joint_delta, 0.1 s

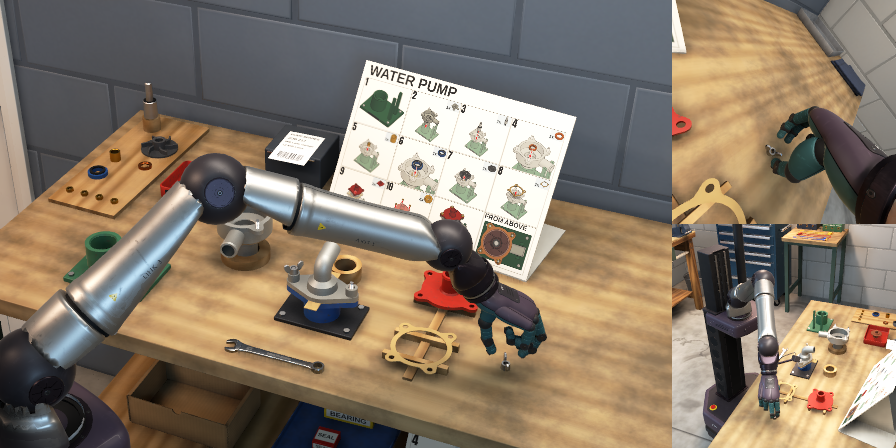R joints 19 56 -30 59 23 35 4, 651 -408 44, -1 0 -100, 66 -75 0, 32, tips 15 23 124, 24 71 125, 6 71 126, -10 40 66, -21 39 60. Torso joints 600. Base. Camera -594 -1039 1187, 65 51 -56, 63 -78 2

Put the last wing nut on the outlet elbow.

R498518499507505479516499t501499500m500500500r500500500l500500500 B500500500
